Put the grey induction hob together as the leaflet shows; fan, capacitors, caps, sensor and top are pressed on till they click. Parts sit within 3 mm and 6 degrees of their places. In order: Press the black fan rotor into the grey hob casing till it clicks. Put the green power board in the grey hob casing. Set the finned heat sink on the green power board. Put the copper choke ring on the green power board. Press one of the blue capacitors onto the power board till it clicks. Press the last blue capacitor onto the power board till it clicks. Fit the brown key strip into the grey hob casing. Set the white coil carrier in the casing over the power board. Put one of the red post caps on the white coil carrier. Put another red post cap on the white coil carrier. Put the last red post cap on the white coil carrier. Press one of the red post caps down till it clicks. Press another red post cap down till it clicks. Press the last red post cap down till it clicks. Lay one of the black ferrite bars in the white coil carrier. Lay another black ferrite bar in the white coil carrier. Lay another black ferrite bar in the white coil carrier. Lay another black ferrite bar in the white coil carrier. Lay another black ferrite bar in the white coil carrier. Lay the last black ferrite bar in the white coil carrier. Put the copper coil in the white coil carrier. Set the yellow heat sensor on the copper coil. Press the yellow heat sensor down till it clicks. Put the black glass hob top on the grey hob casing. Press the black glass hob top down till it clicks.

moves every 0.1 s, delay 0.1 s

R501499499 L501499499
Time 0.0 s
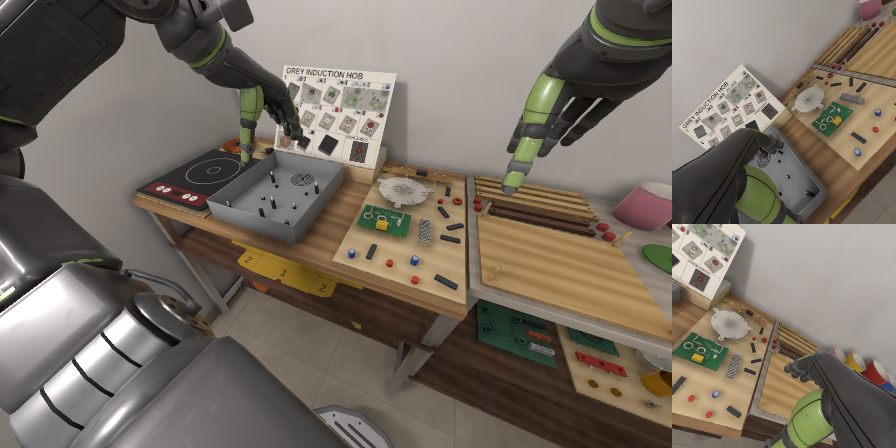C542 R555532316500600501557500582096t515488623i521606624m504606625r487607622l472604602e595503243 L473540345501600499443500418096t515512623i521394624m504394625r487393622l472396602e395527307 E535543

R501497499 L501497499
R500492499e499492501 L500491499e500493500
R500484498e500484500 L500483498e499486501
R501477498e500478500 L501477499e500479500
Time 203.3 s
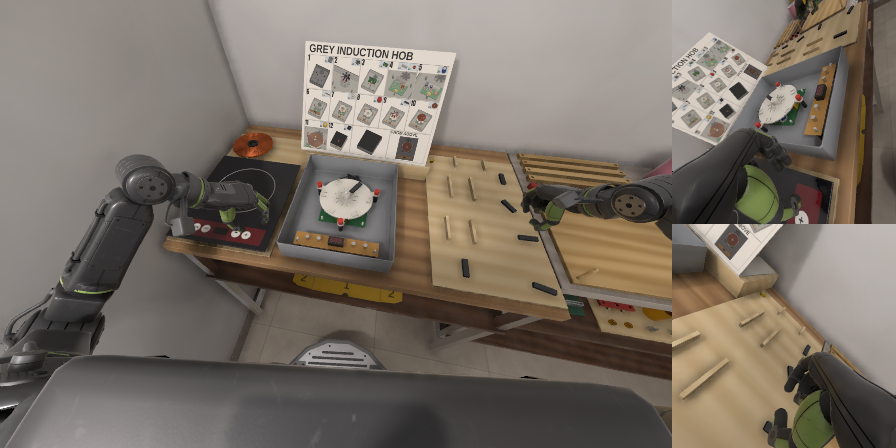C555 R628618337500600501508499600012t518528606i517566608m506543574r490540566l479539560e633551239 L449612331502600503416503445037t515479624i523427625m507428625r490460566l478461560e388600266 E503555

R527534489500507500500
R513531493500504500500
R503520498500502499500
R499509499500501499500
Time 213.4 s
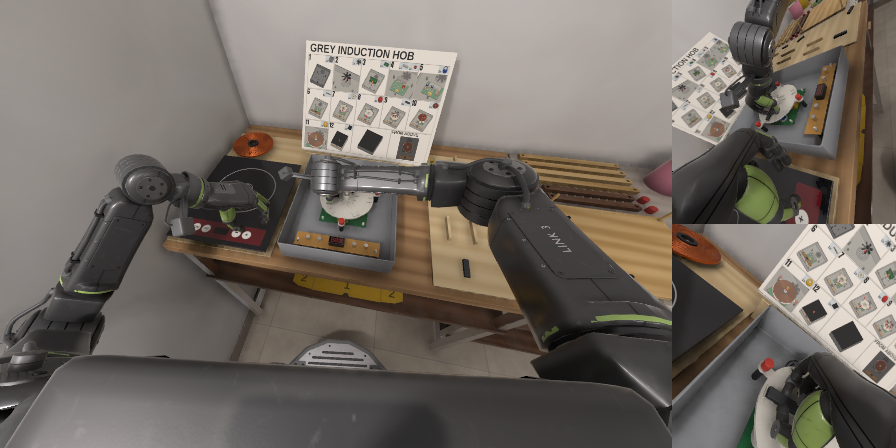C555 R497627368500600508521492598003t518534606i519558608m506545563r490543556l478542551e563566313 L449612331502600503416503445037t515479624i523427625m507428625r490460566l478461560e389600266 E503555

hold
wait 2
Rt500503499i500495497
Rt500501500i500499500
Rt500498500i500501500
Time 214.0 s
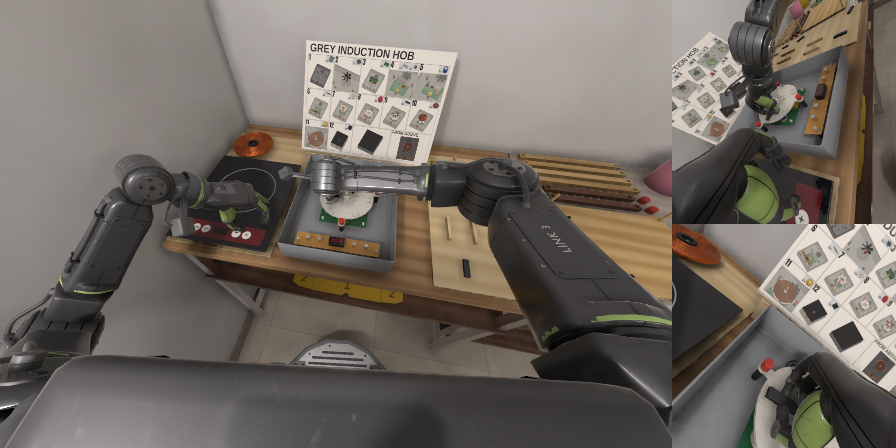C555 R497627368500600508521492598003t518534606i518559608m506545563r490543556l478542551e563566313 L449612331502600503416503445037t515479624i523427625m507428625r490460566l478461560e389600265 E503555

Rt500496501i500504500
Rt500493500i500507499m500500501r500500501l500500501
Rt500493500i499507499m500499505r500500503l500498504
Rt500493501i499504500m500498507r500499503l500499503
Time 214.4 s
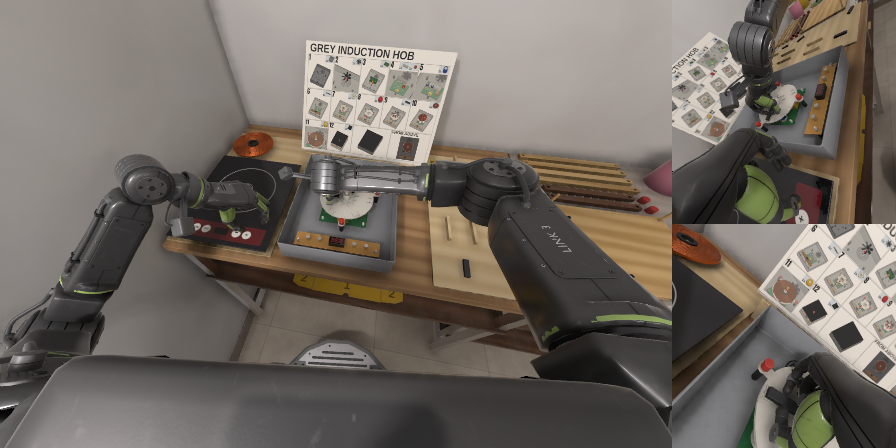C555 R497627368500600508521492598010t518529606i519564608m506545563r490543556l478542551e563566313 L449612331502600503416503445037t515479624i523427625m507428625r490460566l478461560e389600265 E503555

Rm500498508r500498507l501498505
R501499498m500500506r500499504l500500503
R501499498t500498501m500501504r500500504l500500503
R501495499m500501503r500500502l500500502
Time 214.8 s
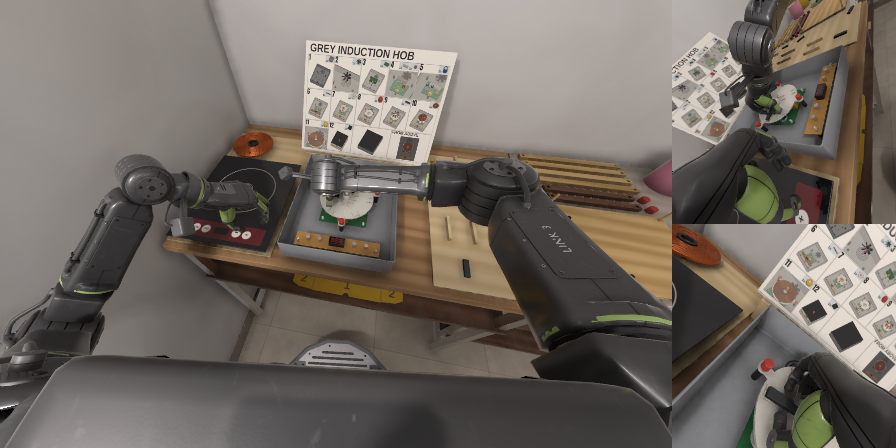C555 R497626368500600508521492598014t517525606i518566608m506543572r490541563l478540556e563565313 L449612331502600503416503445037t515479624i523427625m507428625r490460566l478461560e389600265 E503555

R502486499r500500502
R507476496t500503500
R521471489500501500500r500500502l501500501
R536473481r500499501e538484495
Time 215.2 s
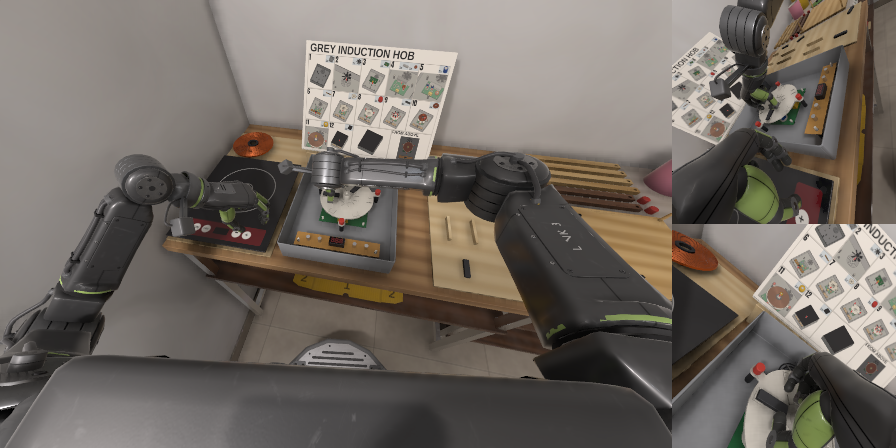C555 R499620367501600508521492598015t518525607i518566608m506543574r490541564l478540558e565563313 L449612331502600503416503445037t515479624i523427625m507428625r490460566l478461560e389600265 E503555

R545481476499502500500t500502500r500499501e544486491
R549489474499502500500l500499501e547492486
R550494473499502500500e546497482
R550497473499503500500e547496478
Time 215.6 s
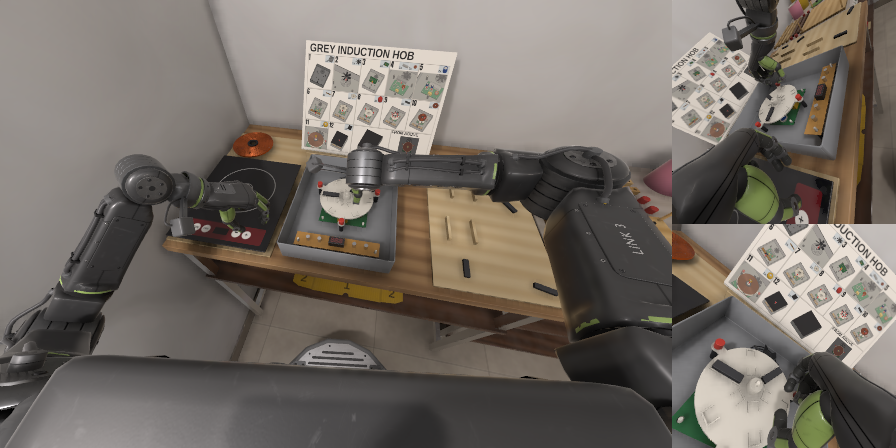C555 R518613357501600507523493597012t518528607i518566608m506543574r490540566l479539559e583558309 L449612331502600503416503445037t515479624i523427625m507428625r490460566l478461560e389600265 E503555

R549499473499503501500e544495475
R550499473499503500500
R550499473498502500500
R550499473498502500500
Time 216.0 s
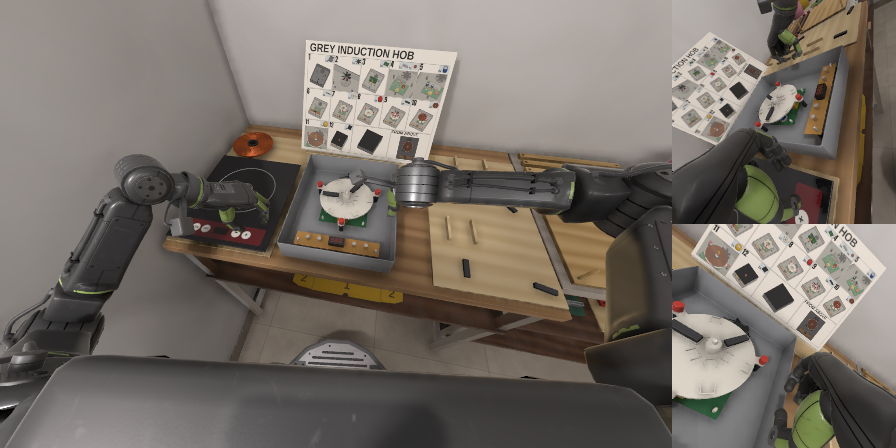C555 R542612344500600506528494596012t518528607i518566608m506543574r490540566l478539560e608556294 L449612331502600503416503445037t515479624i523427625m507428625r490460566l478461560e388600266 E503555

R550499473499503500500
R550499474499503500500e536493454
R550500476499503500500
R551499478499503500500
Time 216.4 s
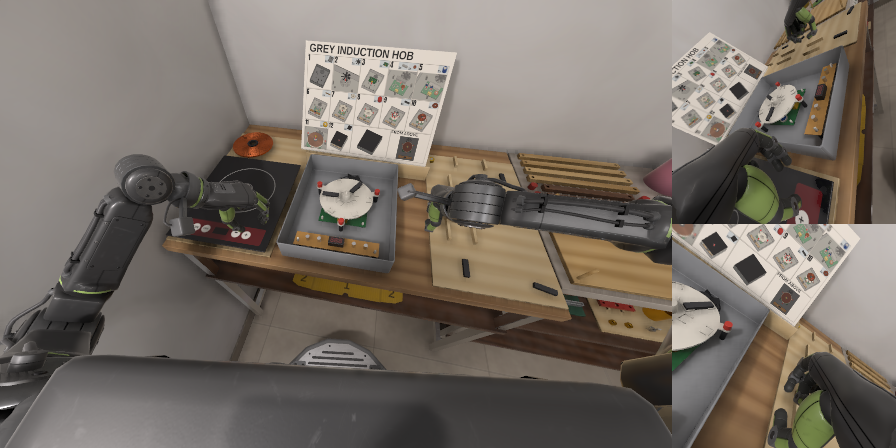C555 R563613334500600505532495595012t518528607i518566608m506543574r490540566l478539560e624554274 L449612331502600503416503445037t515479624i523427625m507428625r490460566l478461560e388600266 E503555

R552500479498503500500
R552499480499503500500
R551499478499503500500
R550499475499503500500
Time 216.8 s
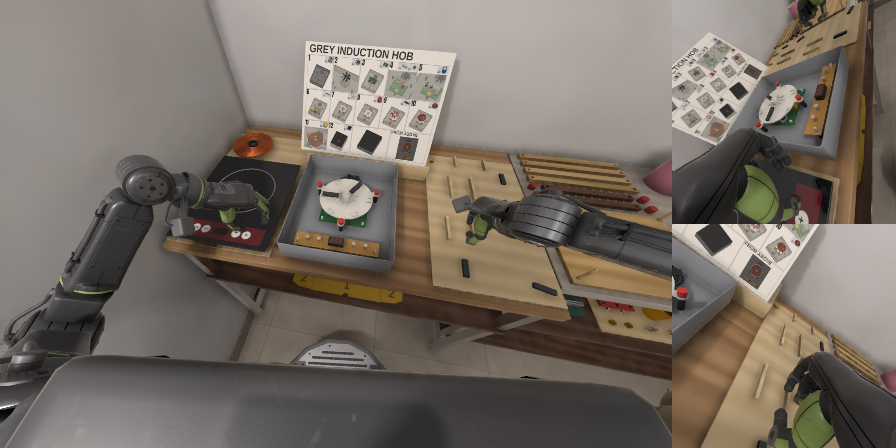C555 R583613326500600503535497593012t518528607i518566608m506543574r490540566l478539560e631553255 L449612331502600503416503445037t515479624i523427625m507428625r490460566l478461560e388600266 E503555

R549499473
R547499471499502500500
R545501468499503500500e495496441
R544505466499503500500e491498444
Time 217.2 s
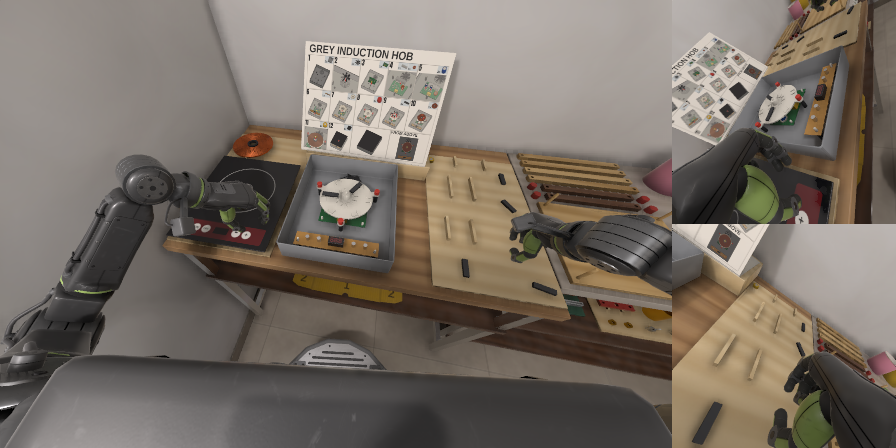C554 R603613314500600502539498592012t518528607i518566608m506543574r490540566l478539560e633550229 L449612331502600503416503445037t515479624i523427625m507428625r490460566l478461560e388600266 E503555

R544510468499502500500
R542516472500502500500
R536528477499502500500
R528533484499502499500
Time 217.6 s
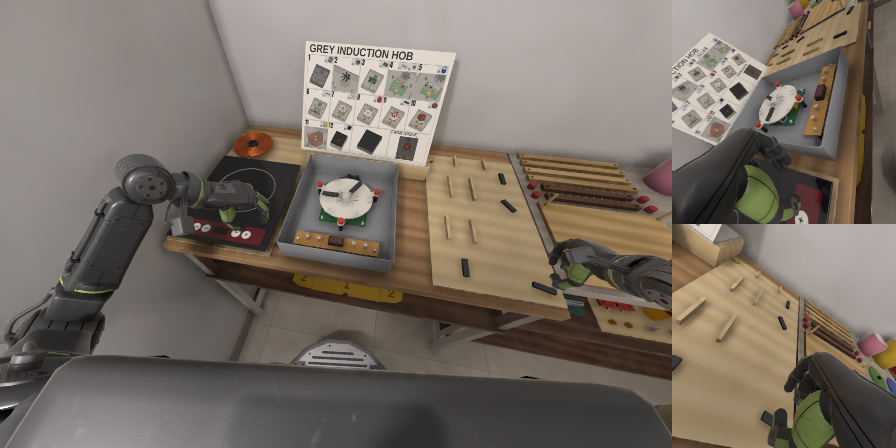C554 R624621301499600501542499591012t518528607i518566608m506543574r490540566l478539560e628547207 L449611331502600503416503445037t515479624i523427625m507428625r490460566l478461560e388600267 E503555

R515532491
R505525497
R500513500
hold
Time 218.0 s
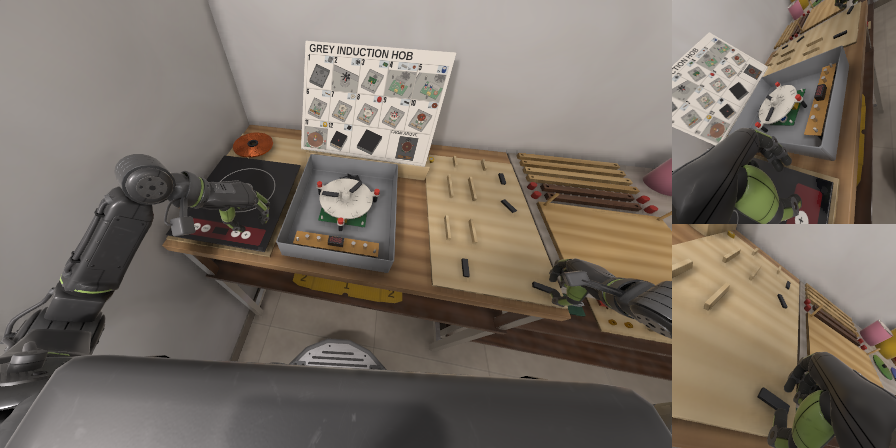C554 R628632298500600501543500590012t518528607i518566608m506543574r490540566l478539560e628548208 L449612331502600503416503445037t515479624i523427625m507428625r490460566l478461560e388600266 E503555

hold
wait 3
R498499501
hold
hold
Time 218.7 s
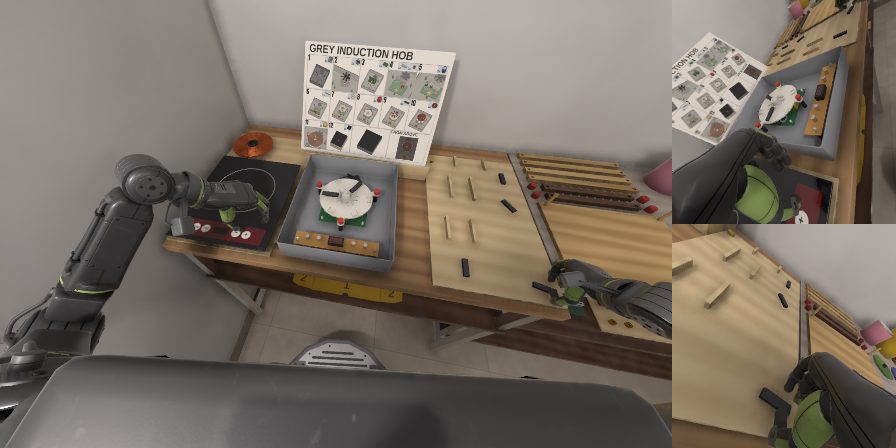C554 R628632299500600501543499590012t518528607i518566608m506543574r490540566l478539560e629548209 L449612331502600503416503445037t515479624i523427625m507428625r490460566l478461560e388600266 E503555

Rt500498500i500501500
R499500500500501501500
R499503500
R499504500500501500500e501505502
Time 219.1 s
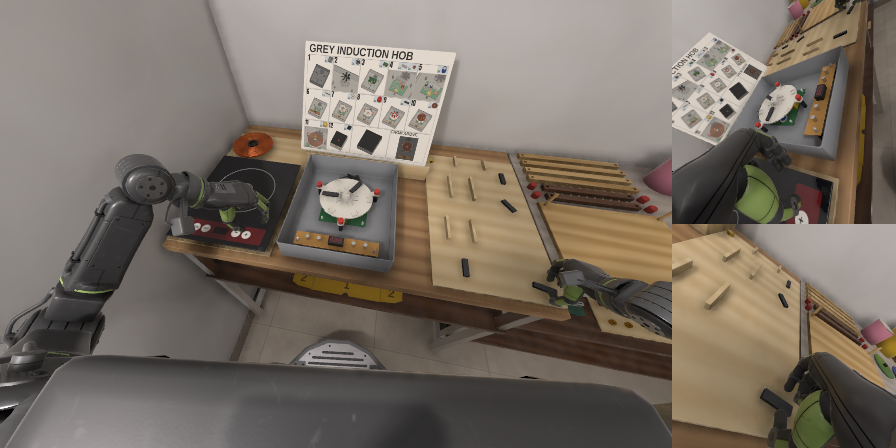C554 R627633299499600501544500590014t517526607i518567608m506543574r490540566l478539560e629548210 L449612331502600503416503445037t515479624i523427625m507428625r490460566l478461560e388600266 E503555

R500504500
R500503500
R499504500
R499503500
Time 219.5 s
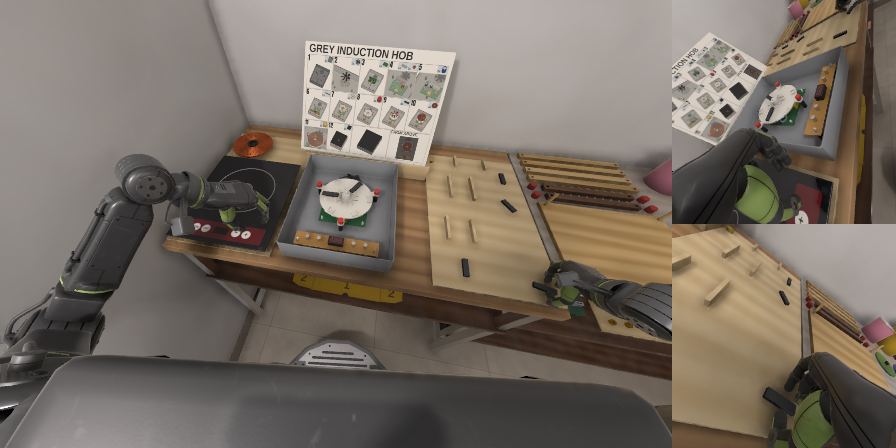C554 R627634299499600501544500590014t517526607i518567608m506543574r490540566l478539560e629550210 L449612331502600503416503445037t515479624i523427625m507428625r490460566l478461560e388600266 E503555

R499503500
R499503500
R500502500
R500501499
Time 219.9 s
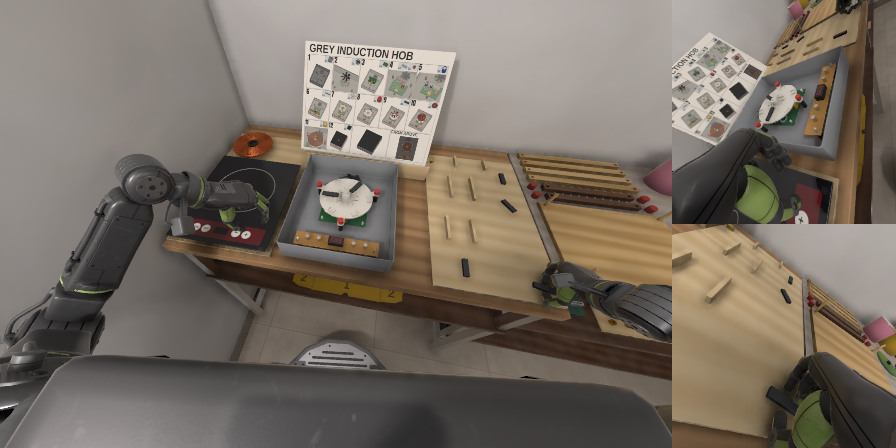C554 R627636299499600501544500590014t517526607i518567607m506543574r490540566l478539560e630550211 L449612331502600503416503445037t515479624i523427625m507428625r490460566l478461560e388600266 E503555

R499499499
Ri499501501
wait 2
R500499500
hold
Rt500505500i500495500
Ri501495500
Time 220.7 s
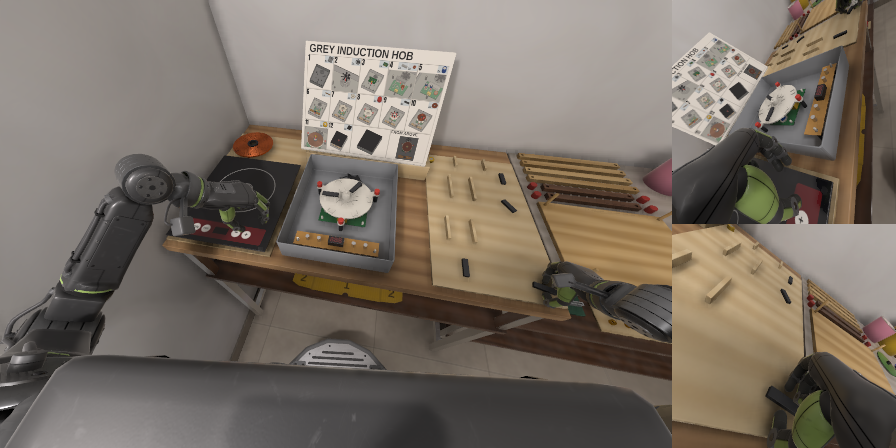C554 R627636299499600501544500590013t518527607i517567608m506543574r490540566l478539560e630550211 L449612331502600503416503445037t515479624i523427625m507428625r490460566l478461560e388600266 E503555

Ri501495500
Rt500503500i501495500
Ri500495500
Ri500495500
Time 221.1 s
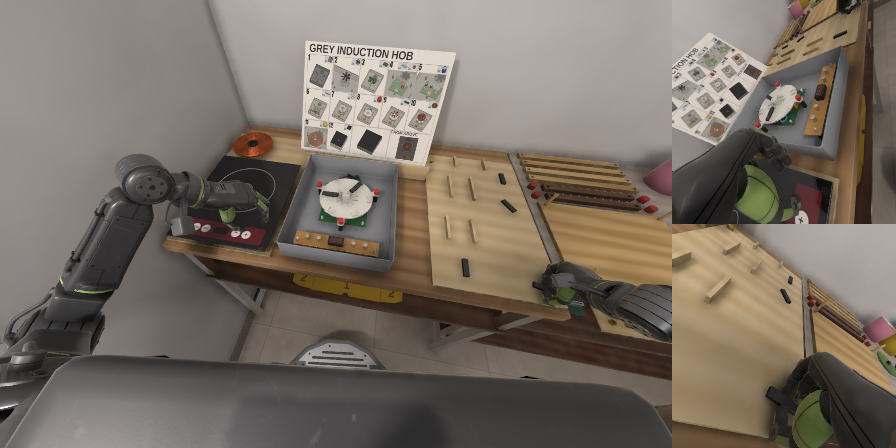C554 R627636299499600501544500590005t518532607i518561608m506543574r490540566l478539560e630550211 L449612331502600503416503445037t515479624i523427625m507428625r490460566l478461560e388600266 E503555

Rt500502500i500495500
Rt500500499i500499499
Rt501503498i501497498m500500498r500500498l501501498
Rt501505497i501496497m500500497r500500497
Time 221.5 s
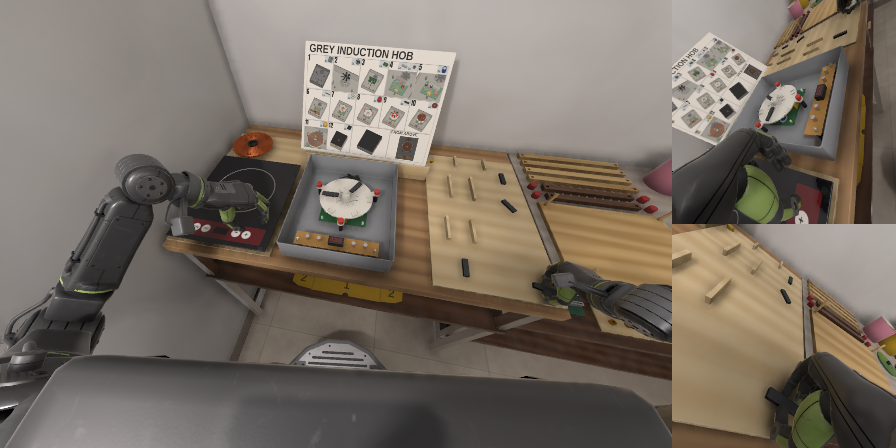C554 R627636299499600501544500590004t517532607i518558608m506543574r490540566l479539559e630550211 L449612331502600503416503445037t515479624i523427625m507428625r490460566l478461560e388600266 E503555

R499495500m500500497l501501497
R499484500t500506497i501494497m500500497r500500497
R497472501i501493497m500500497r500500497l500500498
R491461505500499500500m500500497l500500498
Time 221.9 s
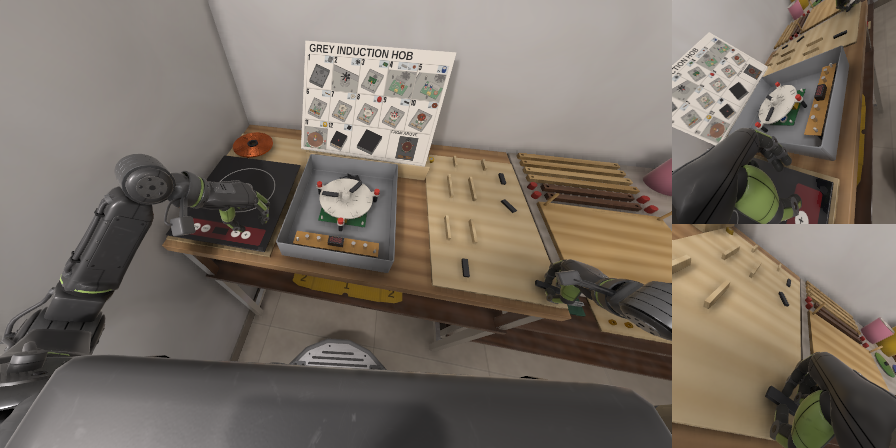C554 R627630299499600501544500590002t518533606i518558608m507544570r490540562l479540556e629549208 L449612331502600503416503445037t515479624i523427625m507428625r490460566l478461560e388600266 E503555

R482458511500498500500t500505498m500500497r500500497l500500498
R472464517500497500500
R463473523500497500500m500500497r500501497l500501498
R458481526500497500500
